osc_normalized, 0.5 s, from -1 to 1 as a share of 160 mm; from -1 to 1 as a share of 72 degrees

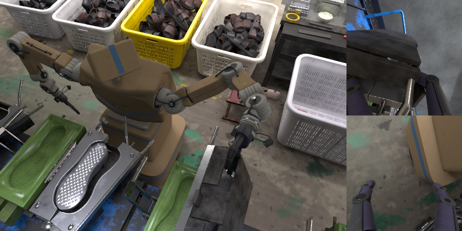R 81 -436 362, -12 30 -95, 35 91 24, 126, tips 0 -74 146, 0 74 147. L 436 584 994, 98 -15 -11, 9 -12 99, 94, tips 0 5 143, 0 -106 126. Camera 816 572 1694, -56 -23 -80, -39 92 0

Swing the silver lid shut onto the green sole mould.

[-0.001, 0.000, 0.000, 0.000, 0.000, 0.000, -1.00, 0.000, 0.000, 0.000, 0.000, 0.000, 0.000, -0.004, 0.009, 0.004, -0.006, -0.003, -0.002, -0.53, 0.000, 0.011, 0.026, 0.000, 0.017, 0.016]
